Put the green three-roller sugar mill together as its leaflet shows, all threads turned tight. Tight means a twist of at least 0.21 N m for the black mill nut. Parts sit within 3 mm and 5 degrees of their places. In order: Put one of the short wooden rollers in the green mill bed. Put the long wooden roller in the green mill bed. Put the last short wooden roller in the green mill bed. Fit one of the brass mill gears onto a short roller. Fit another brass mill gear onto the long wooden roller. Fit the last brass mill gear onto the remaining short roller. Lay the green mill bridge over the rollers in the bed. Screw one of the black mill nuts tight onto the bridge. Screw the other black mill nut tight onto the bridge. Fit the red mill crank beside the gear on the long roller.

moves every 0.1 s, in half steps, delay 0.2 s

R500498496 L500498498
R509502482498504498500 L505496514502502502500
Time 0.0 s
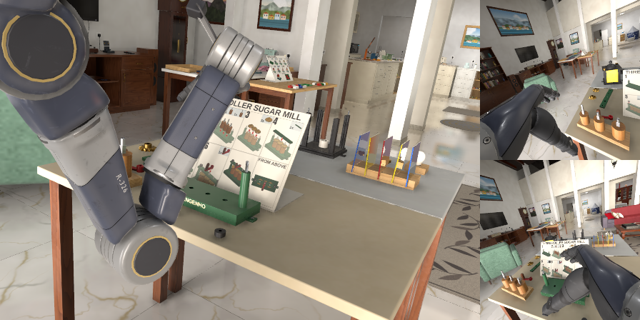C517 R483527460445557561557472578096t515488623i521606624m504606625r487607622l472604602e469574382 L368524509534583544521539410096t515512623i521394624m504394625r487393622l472396602e331565460

R524508461492510496500 L516494541502506504500
R539514442488516493500 L527492559504514508500
R549518426484522489500 L533492568507524512500
R554518418482524489500 L537492568509530516500
R556518416482524489500 L543492562509532518500e499482526
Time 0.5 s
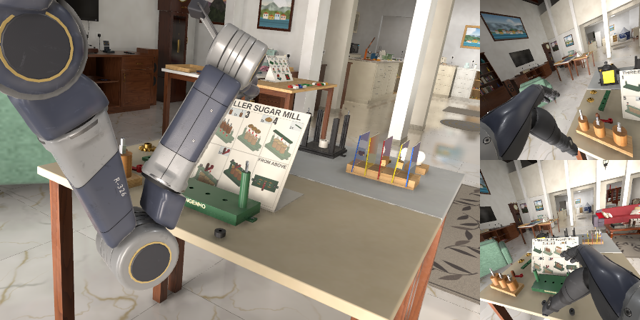C517 R490530451453563562563475573096t515488623i521606624m504606625r487607622l472604602e470574380 L372523519534584542511541409096t515512623i521394624m504394625r487393622l472396602e332564464

R556520416482522489500 L550496552509532518500e499480528
R554520416482522489500 L558500543507532516500e507482530
R554518418480524489500 L567502529507532516500e511484529
R556518418480524489500 L570506511507532516500
R556520418482522489500 L571510489507532516500
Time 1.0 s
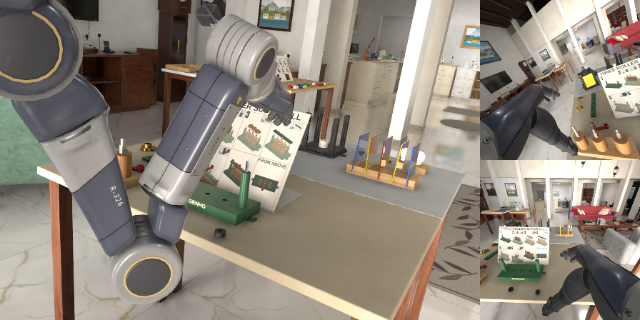C517 R507536428475577558576479561096t515488623i521606624m504606625r487607622l472604602e474575374 L386522535531587538476546414096t515512623i521394624m504394625r487393622l472396602e333559472

R554520418482522489500 L567510473507532516500
R554520418482524489500 L564510463507534514500
R556520420482524489500 L560514457505534514500
R556520420480524489500 L556516451503532514500e508494510
R556520420481524487500 L552516448503532514500e506494510
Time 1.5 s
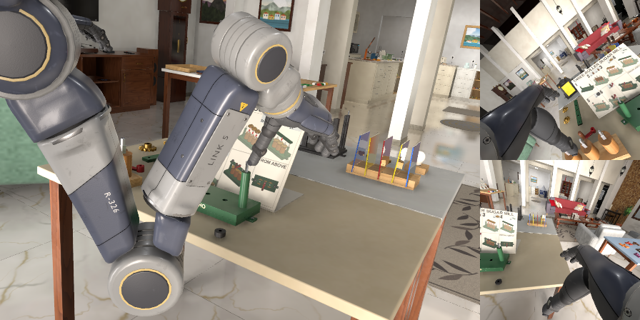C517 R523542405496588547587480546096t515488623i521606624m504606625r487607622l472604602e476575368 L405526530529590533443544430096t515512623i521394624m504394625r487393622l472396602e337557477

R554520420483524487500 L549516446505534514500e510496510
R554522420482524489500 L547516444505534512500e512496511
R554522420482524489500 L547518444503534512500
R556520422482524489500 L548520448503534512500
R556520422482524489500 L550526448503534512500
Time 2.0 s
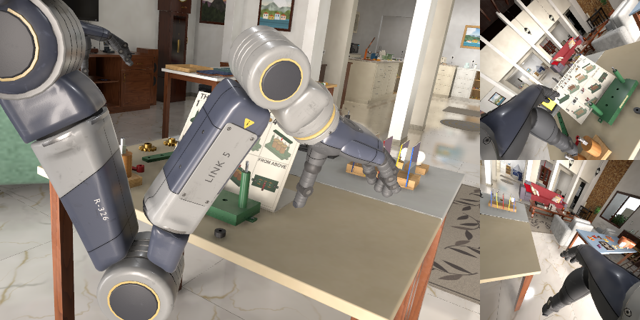C517 R540549383514594530593477529096t515488623i521606624m504606625r487607622l472604602e476575363 L420531515526592529419537454096t515512623i521394624m504394625r487393622l472396602e339555480

R556522422483524487500 L554532448503534512500
R556522422483524487500 L550532454504526508500
R554522422482524489500 L542530460502516504500
R545518432484522489500 L525522473
R536514448486516491500 L509508488
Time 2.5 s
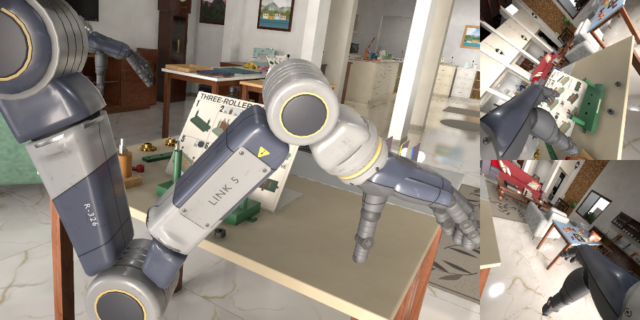C517 R556555360529595509595470511096t515488623i521606624m504606625r487607622l472604602e474576360 L434539502524594525406529481096t515512623i521394624m504394625r487393622l472396602e346556483

R521508469492510494500
L498498500
hold
hold
hold
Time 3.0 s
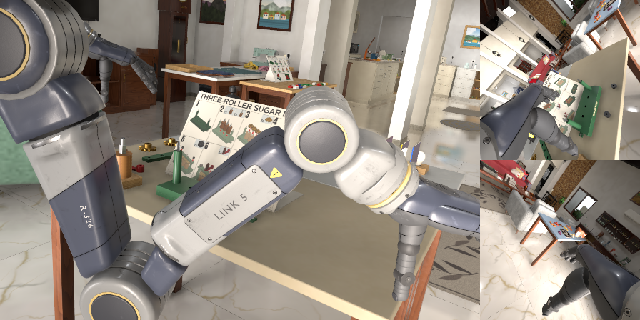C517 R564558350534594498594466504096t515488623i521606624m504606625r487607622l472604602e473577359 L437541500524594524406528482096t515512623i521394624m504394625r487393622l472396602e348557482

hold
R498498498
L496498498e494496502
hold
hold
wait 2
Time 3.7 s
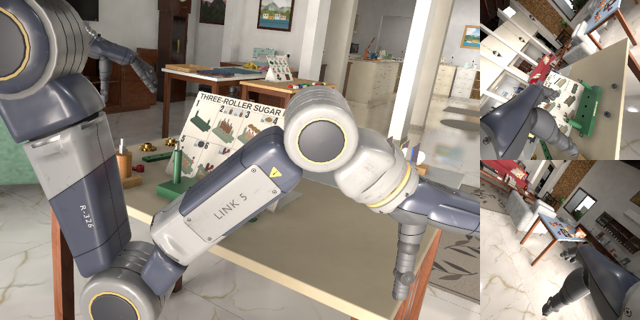C517 R564558350534594498594466504096t515488623i521606624m504606625r487607622l472604602e473577359 L437541500524594524406529482096t515512623i521394624m504394625r487393622l472396602e347557482

Li501500500r500511501l500502501
Li502500500m501500500r500542494l502524507
Lm502500500r502564467l506554496
Li502500500r503552448l507562468
Lr502525456l504538454
Ll502512462
Lr500500495l500500484
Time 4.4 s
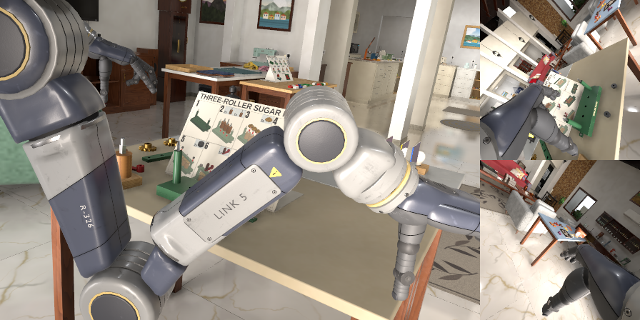C517 R564558350534594498594466504096t515488623i521606624m504606625r487607622l472604602e473577359 L437541500524594524406528482096t515512623i523395624m506394625r489457592l477449598e347557482

Lr500499495l501500494
Ll500500498 B502499503
B508498513
B516496525
R502500504 B524493537
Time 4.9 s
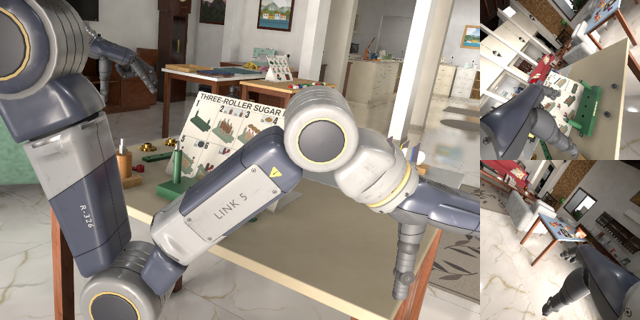C517 R564558351534594498594466504096t515488623i521606624m504606625r487607622l472604602e473577359 L436541500524594524406529482096t515512623i524395624m506394625r490460567l479461560e347557482

B531492548
B537491557
B542490564
B545489570
B547489573
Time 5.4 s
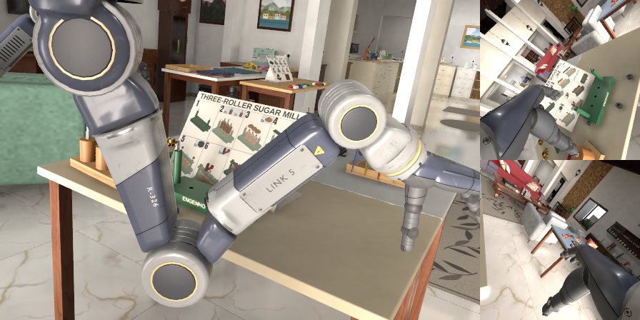C517 R579558386534594504592466519096t515488623i521606624m504606625r487607622l472604602e488577380 L429541513520594528410528468096t515512623i524395624m506394625r490460566l478461560e344557482

B548489574
B547490573
B545490570
B542490565
B537491558
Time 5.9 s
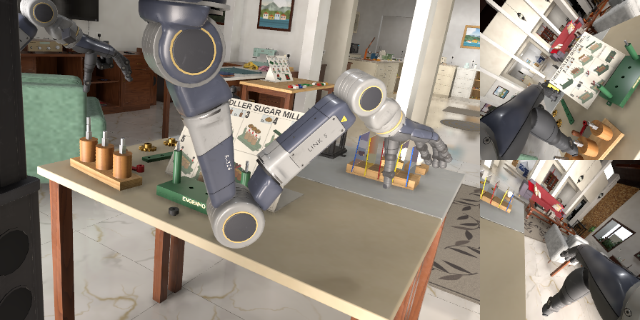C517 R591558455531594513583466544096t515488623i521606624m504606625r487607622l472604602e505577423 L412541535511594532422528444096t515512623i524395624m506394625r490460566l478461560e338557481

R498498494500500500500 B531493549
B524494538
B517495527
B509497515
hold
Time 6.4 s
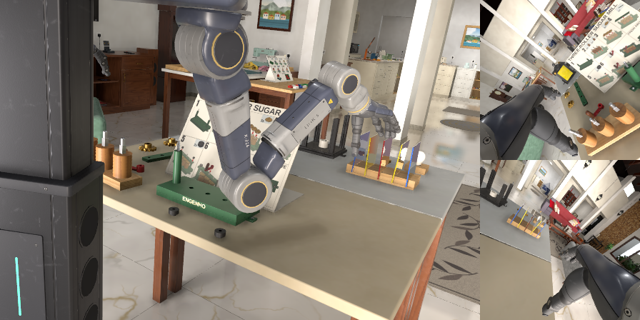C517 R586558506528594519572466560096t515488623i521606624m504606625r487607622l472604602e509577458 L395541548504594534436528429096t515512623i524395624m506394625r490460566l478461560e334557479

hold
hold
hold
hold
hold
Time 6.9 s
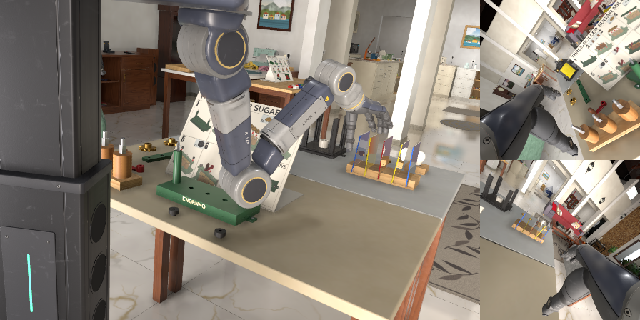C517 R585557511528594520571466562096t515488623i521606624m504606625r487607622l472604602e509577462 L392541548503594534438529427096t515512623i524395624m506394625r490460566l478461560e334557479

hold
hold
L514518497498504502500t500497501i500506501m500503500
L532538497492510504500t500495501i500507501m500505500
R500500500 L544552496488516503500
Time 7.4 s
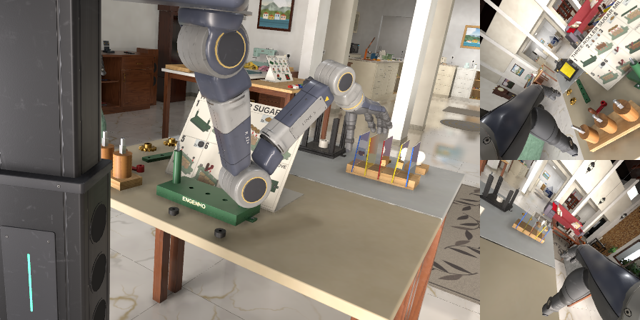C517 R585558512528594520571466562096t515488623i521606624m504606625r487607622l472604602e509577462 L392541548503594534438528427096t515512623i524395624m506394625r490460566l478461560e334557479

L552560496484522503500t500495501m500505500
L558566493488528503500t500490502i500504501m500504501r500500499l501500499
L558568491494528502500t500498500i499500500m500503500l501500500
L552564492492526504500t500493501i500504500m500503500l500500499e518510505
L546556496486524507500t500487501i500506501m500506500r500500497l500499498
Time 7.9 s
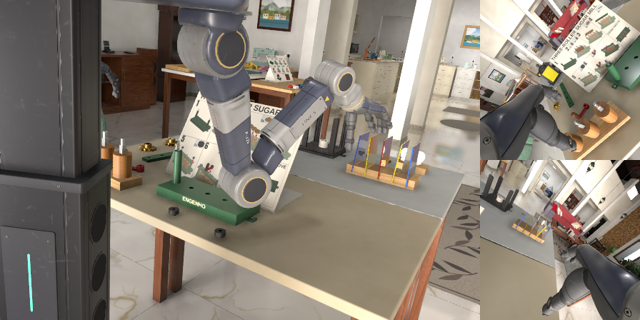C517 R585558512528594520571466562096t515488623i521606624m504606625r487607622l472604602e509577462 L405556547505597522425518437088t515505625i524402626m506401625r490460566l479461560e339561480

L540550500480520509500t500503500i500498500m500499500r500499500l500500501
L536546500478518509500t500507499r500500501
L532540499482512505500i500495499
L524532497488506503500
L512518495
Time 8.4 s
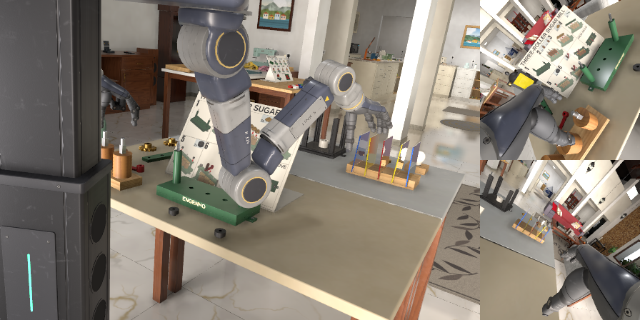C517 R585558512528594520571466562096t515488623i521606624m504606625r487607622l472604602e509577462 L418573546502600506412504453083t515501626i523403626m506403626r490460565l479461559e344560488

L504504496
L500498498500500500500
hold
L498502500t500497500i500504500m500504500
L498524500t500490500i500510500m500510500
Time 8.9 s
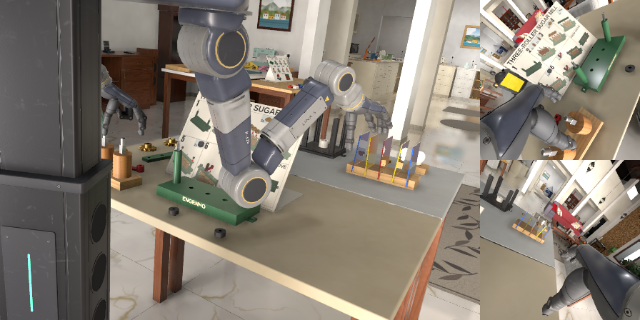C517 R585558512528594520571466562096t515488623i521606624m504606625r487607622l472604602e509577462 L422577546500600500410500456088t515505625i524402625m506402626r490460566l479461560e346560490

L498548500t500490501i500505501m500505500r500500499l500499499
L498560500t500500499i500501500r500499500e505522472
L498562498t500498500i500503500m501503500e505520472
L498558498t500499499i500502499l501500500
L498546498t500497500i500503500
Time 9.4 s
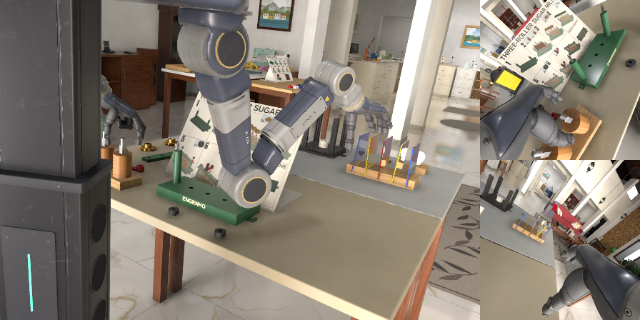C517 R585558512528594520571466562096t515488623i521606624m504606625r487607622l472604602e509577462 L422586546500600500410500456073t515496625i524408626m506408626r490460566l478461559e347563486

L498526500t500485500i500506500m500507499r500500499l500500499
Lt500499500i500501500m500501500r500501500l500501500
L500500498m500499500
Ll500500501
Lt500497500i500504500m500505500
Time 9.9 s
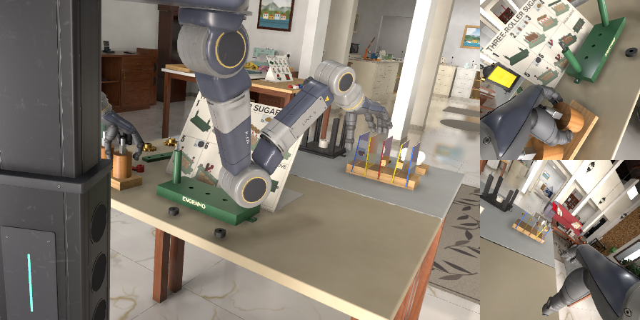C517 R585558512528594520571466562096t515488623i521606624m504606625r487607622l472604602e509577462 L421597546500600500410500456059t515488625i523414626m507415625r490459566l479461559e348567481

Lt500489500i500512500m500512500
Lt500489500m500512500
Lt500490500i500512500m500512500
Lt500495499i500502499m500503499
Lt501481497i499507499m499508497r500499498l501500498
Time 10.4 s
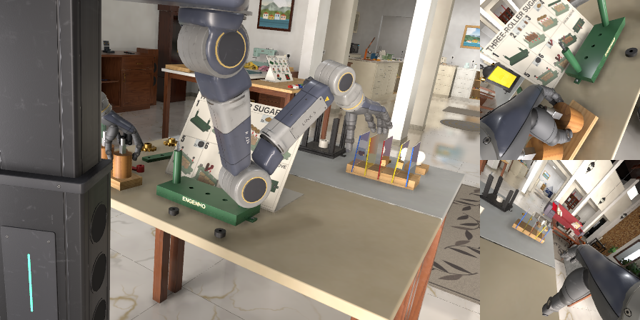C517 R585558512528594520571466562096t515488623i521606624m504606625r487607622l472604602e509577462 L421597546500600500410500456051t515487625i524421626m507421626r490460566l478461560e349567481

Lt502466492i498513497m499513495r500500497
L498498498t503464490i498516497m499516495l501500497
Lt503463490i498519497m500519495r500500497
Lr500500497l501500497
Li499519496m500519494r500500497
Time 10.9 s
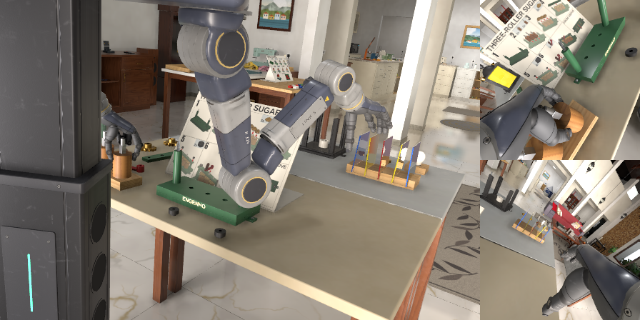C517 R585558512528594520571466562096t515488623i521606624m504606625r487607622l472604602e509577462 L421597546500600500410500456048t515485624i523422625m506422625r490460564l479461558e348567481

Lr500500497l500500498
Lr500500497l500500498
L500496498
L500480496r500499498l500499498
L504460494
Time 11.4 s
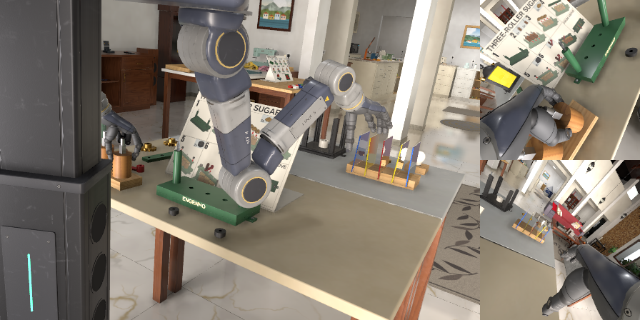C517 R585558512528594520571466562096t515488623i521606624m504606625r487607622l472604602e509577462 L421597546500600500410500456048t515486625i524423625m506423625r490460559l479461554e348567481

L521452481
L540450466r500499499l500499499
L560452451
L573458441500496500500e524494533
L581466440500492500500r499499499l500499499e534496536
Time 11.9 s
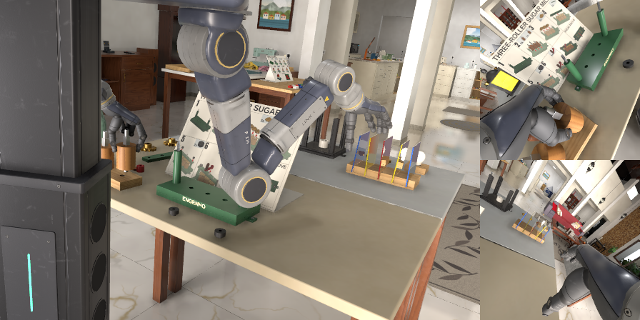C517 R585558512528594520571466562096t515488623i521606624m504606625r487607622l472604602e509577462 L426587542500600500410500456048t515486625i524423625m506423625r490459557l479459552e349565485

L585472442500488500500e546496538
L589480444500484498500e558496541
L592486450500482498500e568494543
L596494458500484500500e580490542
L598500466500484500500e586486538
